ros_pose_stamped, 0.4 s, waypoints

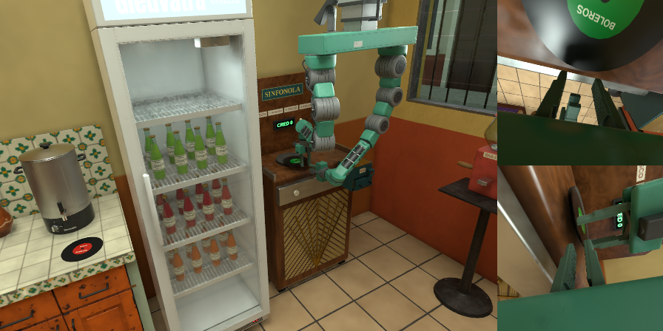R 219 115 955, 99 -1 -11, 11 -1 99, 16. L 260 117 954, -8 0 -100, -1 -100 0, 44. Base. Camera -1188 1220 1760, 82 -40 -40, -46 -88 -7
right_pose: {position: {x: 0.2192, y: 0.1155, z: 0.9553}, orientation: {x: 0.530, y: 0.522, z: 0.471, w: 0.474}}
right_gripper: {position: 0.0160}
left_pose: {position: {x: 0.2603, y: 0.1173, z: 0.9544}, orientation: {x: 0.999, y: -0.006, z: -0.038, w: 0.000}}
left_gripper: {position: 0.0440}
base: {forward: 0.0000, left: 0.0000, turn_left: 0.000}

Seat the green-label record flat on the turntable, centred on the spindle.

right_pose: {position: {x: 0.2097, y: 0.1156, z: 0.9583}, orientation: {x: 0.530, y: 0.521, z: 0.471, w: 0.475}}
left_pose: {position: {x: 0.2602, y: 0.1173, z: 0.9484}, orientation: {x: 0.999, y: -0.006, z: -0.037, w: 0.000}}
